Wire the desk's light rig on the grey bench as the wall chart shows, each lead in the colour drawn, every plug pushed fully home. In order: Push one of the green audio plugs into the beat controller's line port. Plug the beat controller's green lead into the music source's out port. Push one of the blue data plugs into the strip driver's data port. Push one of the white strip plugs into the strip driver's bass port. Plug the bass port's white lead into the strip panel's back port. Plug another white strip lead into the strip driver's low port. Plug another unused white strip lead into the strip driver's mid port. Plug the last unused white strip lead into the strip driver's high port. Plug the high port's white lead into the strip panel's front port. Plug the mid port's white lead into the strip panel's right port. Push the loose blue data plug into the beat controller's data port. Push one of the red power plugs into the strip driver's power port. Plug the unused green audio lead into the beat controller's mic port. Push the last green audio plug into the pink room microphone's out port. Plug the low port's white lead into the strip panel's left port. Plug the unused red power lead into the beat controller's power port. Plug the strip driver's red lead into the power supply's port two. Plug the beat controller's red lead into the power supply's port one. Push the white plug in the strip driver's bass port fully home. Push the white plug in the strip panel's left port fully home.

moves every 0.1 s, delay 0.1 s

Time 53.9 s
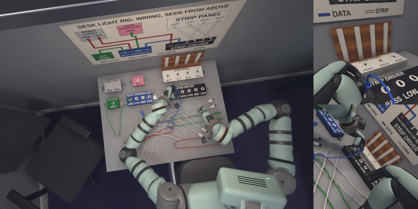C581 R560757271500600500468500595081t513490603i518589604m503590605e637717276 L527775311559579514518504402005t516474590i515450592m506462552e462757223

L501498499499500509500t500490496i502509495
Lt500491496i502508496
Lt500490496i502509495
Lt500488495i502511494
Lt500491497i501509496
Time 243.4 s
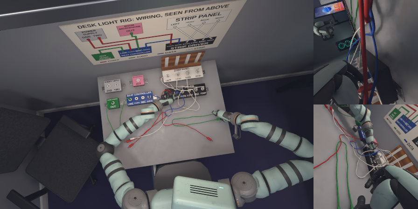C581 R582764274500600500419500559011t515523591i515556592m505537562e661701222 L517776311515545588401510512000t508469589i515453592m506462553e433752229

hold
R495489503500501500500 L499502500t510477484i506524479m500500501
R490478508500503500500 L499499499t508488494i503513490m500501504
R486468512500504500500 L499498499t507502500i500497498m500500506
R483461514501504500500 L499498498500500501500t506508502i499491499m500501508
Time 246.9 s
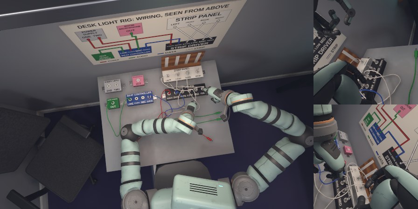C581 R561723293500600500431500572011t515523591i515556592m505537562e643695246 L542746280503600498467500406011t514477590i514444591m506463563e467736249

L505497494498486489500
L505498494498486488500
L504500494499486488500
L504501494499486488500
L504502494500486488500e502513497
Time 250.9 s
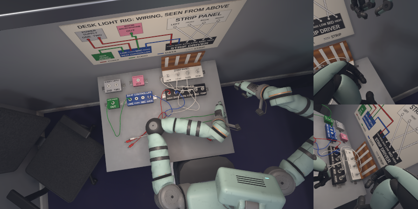C581 R597723299500600500431500572011t515523591i515556592m505537562e679695253 L586752281549586513524500403011t514477590i514444591m506463563e497730256

hold
L499509499
L499520498
L499530498
L498538499
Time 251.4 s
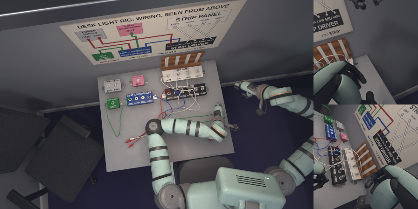C581 R597723299500600500431500572011t515523591i515556592m505537562e679695253 L586758281549586512524500403011t514477590i514444591m506463563e497732256

L498541499500501500500e495526491
L498540498e496523491
L498531498e497518493
L499521499
L499510499
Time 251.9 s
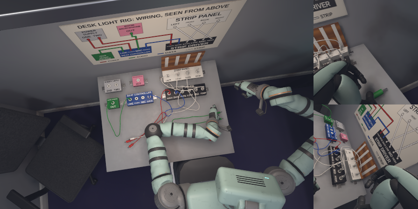C581 R597723299500600500431500572011t515523591i515556592m505537562e679695253 L585779281549587511523500403011t514477590i514444591m506463563e495745251

hold
hold
hold
L503504501
L506510503501499500500
L506511502
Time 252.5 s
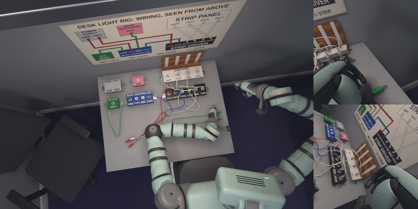C581 R597723299500600500431500572011t515523591i515556592m505537562e679695253 L586781281549587512523500403011t514477590i514444591m506463563e495747251

L505510500500499500500
L502507500
L500504501
L500504500
Lt498501501
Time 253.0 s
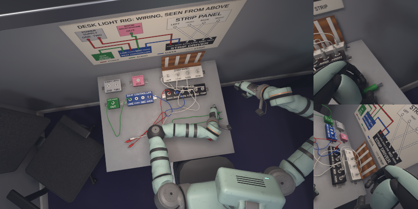C581 R597723299500600500431500572011t515523591i515556592m505537562e679695253 L588786283548587512525500403011t516477590i514444591m506463563e498750250

hold
Lt497503501
hold
Lt499501500
hold
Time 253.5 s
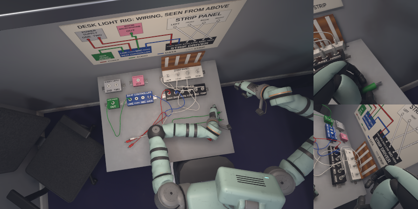C581 R597723299500600500431500572011t515523591i515556592m505537562e679695253 L588787283548587512525500403011t514477591i514444591m506463563e498750250

hold
L499497500501500500500
L498497501
L498498501501500500500t501500500
L499500501
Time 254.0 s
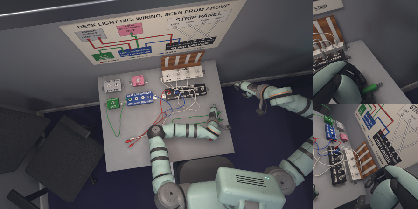C581 R597723299500600500431500572011t515523591i515556592m505537562e679695253 L588787283548587513525501403012t514478591i514444591m506463563e498750250

hold
hold
Lt500497500i500503500
Lt500495500i501505500
hold
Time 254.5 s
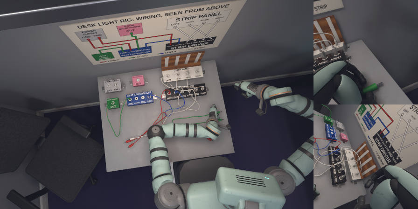C581 R597723299500600500431500572011t515523591i515556592m505537562e679695253 L588787284548587513525501403011t515477591i514444591m506463563e498750250

Li501505500
Li500505500
Lt500499500i500505500
Lt500498500i501505500
Lt500501499i500501499
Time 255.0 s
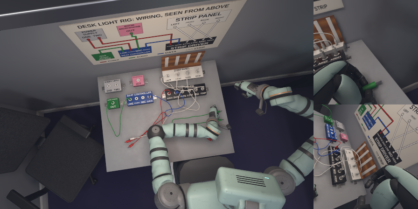C581 R597723299500600500431500572011t515523591i515556592m505537562e679695253 L588787284548587513525501403003t515473591i515452592m506463563e498750250

Lt500497498i501503498m500500498
Lt501493496i501506496m500500497
Lt501492496i501507496
Lt501491496i501508496m500500497
Lm500500497
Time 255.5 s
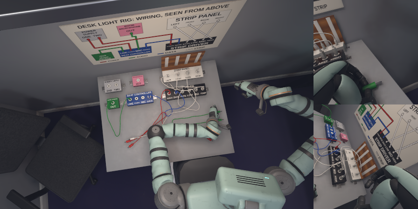C581 R597723299500600500431500572011t515523591i515556592m505537562e679695253 L588787284548587513525501403001t515472589i516453591m506463560e498750250

hold
Lt500494498i501505498m500500497
R500498497 L499497499t500495498
R505499488 L498493499t500493497i501506497m500500497e498494502
R510500477 L496485499499500500500t501493497i501507496e496490503
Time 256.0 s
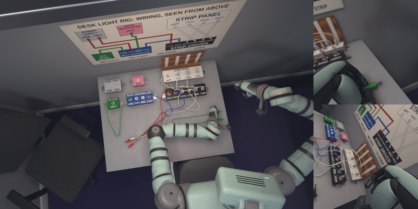C581 R597723299500600500431500572011t515523591i515556592m505537562e679695252 L588787284548587513525501403001t515472590i516453591m506463556e498750250

R512501465 L491472498t501492497i501508496m500500498e490484505
R509503456 L484460498500501500500m500499498e484478505
R497508454498499501500 L478457498500504501500t501491496e477474504
R483512457495498503500 L475458499499507502500t501490495i502510494e472471501
R471515466494497504500 L471461500499510502500t502488494i503511493e467471497
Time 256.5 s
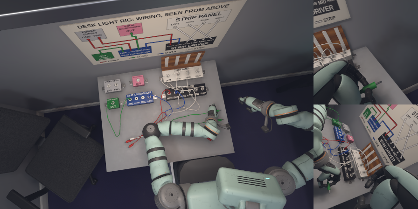C581 R601726280499600500430499572011t515523591i515556592m505537562e687693241 L581771283548587512522501403001t515472590i515454592m506462553e491740252

R463517474494497505500 L467464500500511503500t502486493i503513492
R458518480494497505500 L463469501500513504500t502485492i503514491
R456517485495497505500 L460473501499515504500t502484490i504515489
R454517489495497506500 L458476502499515504500
R454517492495497506500 L457479504500514504500
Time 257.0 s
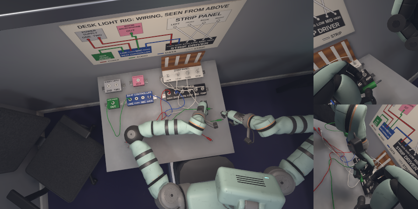C581 R581736267491599490427501568011t515523591i515556592m505537562e676696255 L563754284544590500500500400000t515471590i516454592m506462552e470726246

R454518495495497505500 L456482506500513503500t502484491
R454518497495498505500 L455485507500513503500
R454519498495498505500 L454488507501511503500
R455519499495498505500 L456490507501510503500
R455519501495498505500 L461493507500508502500
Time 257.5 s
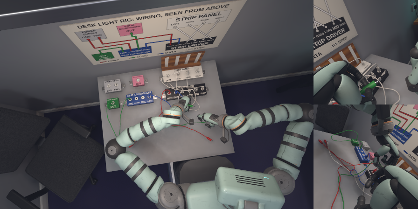C581 R555746264484596479423501564011t515523591i515556592m505537562e654707271 L538746287537592491476500403000t516471590i516454592m506462552e453720230

R456521503495497506500 L468495505500505501500
R458524503495497506500 L482492503
R462525503495498505500 L495485501501502502500t501486492i503514491
R473522503497499504500 L498476500502505506500t501487493i503513492
R485517503499499503500 L496470501503509509500t500492496i502509495
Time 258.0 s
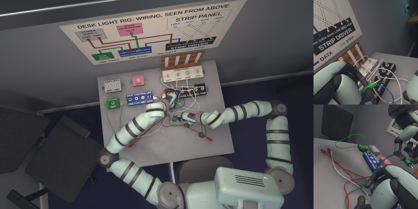C581 R531759265478592467420502560011t515523591i515556592m505537562e634722276 L524741290534593489467501406000t516471590i516454592m506462552e448717223

R494510501 L492474503505511511500t500493497i502508496
L488483506506512512500
R501499499500501501500 L483491508506512512500i501508495
L480496508506512511500t501491495
L479501509507513511500t501489494i500510493
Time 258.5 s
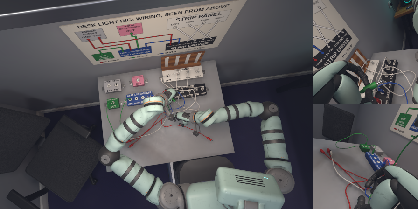C581 R527764266475591466420500559011t515523591i515556592m505537562e630727276 L517731293513599493448500414001t515472591i518454592m506462552e450711226

L478504510508513511500t502488493i502511492
L476507510509512511500t502486492i503513491
L476509510509512510500t502485491i503514490
L476511510509512509500t502484491i504515489
L475513509510512509500
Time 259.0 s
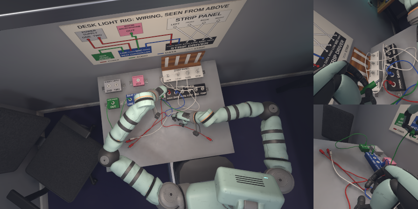C581 R527764266475591466420500560011t515523591i515556592m505537562e630727276 L503734299493599507429500429000t515471590i516454592m506462552e448714224

L475514509511512509500
L476515509511512508500t501485492i503514490
L477516508511512508500t501490495i502510494
L478516508511512507500t501492496i502508495
L479517507511512506500
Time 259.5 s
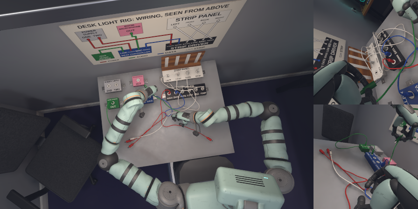C581 R526764266475591466420500560011t515523591i515556592m505537562e630727276 L488743305482594530415500448000t515471590i516454592m506462552e445723219

L480517506512512506500t500493496
L482517505513512506500
L485517503512512505500e501525492
L487516502512513504500
L489515501513513504500t502492496
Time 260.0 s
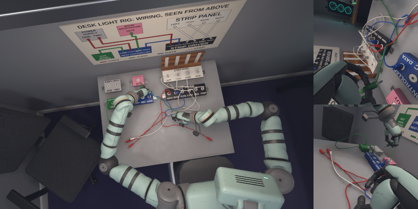C581 R527764266475591466420500560011t515523591i515556592m505537562e630727276 L477753310483583554405501469001t514472591i519455592m506462552e444734213

L493514498513512504500
L497512496513512503500
L501511494513512502500
L504511492513512501500
L507511491513512500500
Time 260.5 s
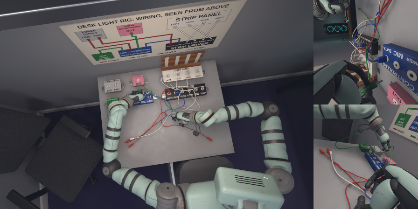C581 R527764266475591466420500560011t515523591i515556592m505537562e631727276 L474761309495566575400500493001t515472591i519455592m506462552e445746207

L509511491513512500500
L508511492509508500500t503491496
L505510494505504500500
L503506497503502500500
hold
